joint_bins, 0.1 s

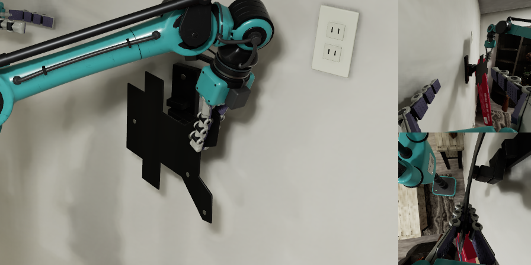R joints 34 9 71 18 100 65, 441 -335 1705, 2 34 -94, 99 -11 -2, 3. L joints 34 -19 90 86 97 98, 420 138 1803, 45 -89 -7, -87 -46 16, 116. Torso joints 543. Camera -358 -1055 2237, 67 61 -43, 69 -72 6

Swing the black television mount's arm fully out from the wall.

129 117 128 130 124 142 0 128 128 128 128 128 128 255 128
